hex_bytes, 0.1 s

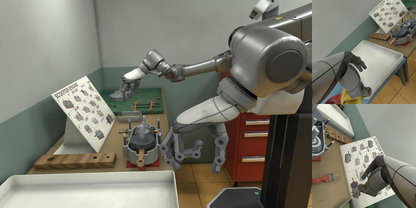R -158 284 1080, -35 92 20, -77 -16 -61, 7, tips 16 33 134, 17 66 134, 6 47 80, -10 43 71. L 69 241 374, 0 100 0, 97 0 -26, 58, tips 13 -14 134, 26 -88 135, 7 -88 135, -11 -44 71. Base. Camera 1243, -1 30 96, 100 4 0

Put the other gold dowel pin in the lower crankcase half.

91984878F7E77C579BEB58008008008008008008008008008008008008008008008008008006F1800800800800800800800800800800800800800800800
